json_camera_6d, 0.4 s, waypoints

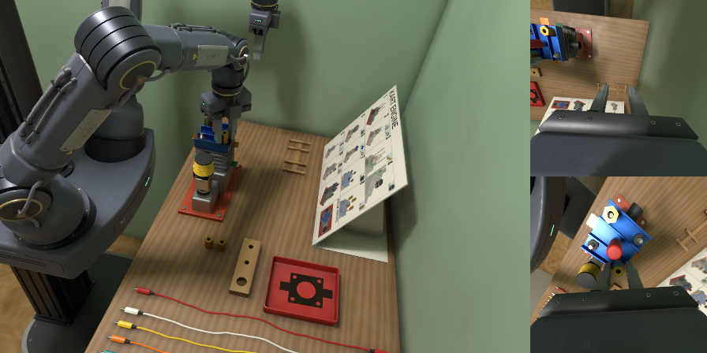R -100 -101 989, -11 73 68, 84 -30 46, 26. L -16 -338 1085, -10 73 67, 18 -65 74, 36. Base. Camera 1623, 10 -73 -68
{"right": {"position": [-0.100, -0.101, 0.989], "rotation": [-0.534, -0.614, 0.581, 0.839, -0.299, 0.455], "gripper": 0.026}, "left": {"position": [-0.016, -0.338, 1.085], "rotation": [-0.978, -0.198, 0.070, 0.185, -0.652, 0.736], "gripper": 0.036}, "base": [0.000, 0.000, 0.000]}

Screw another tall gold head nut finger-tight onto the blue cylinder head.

{"right": {"position": [-0.100, -0.101, 0.990], "rotation": [-0.989, -0.148, 0.007, 0.105, -0.666, 0.738], "gripper": 0.026}, "left": {"position": [-0.017, -0.338, 1.085], "rotation": [-0.978, -0.198, 0.070, 0.185, -0.652, 0.735], "gripper": 0.036}, "base": [0.000, 0.000, 0.000]}
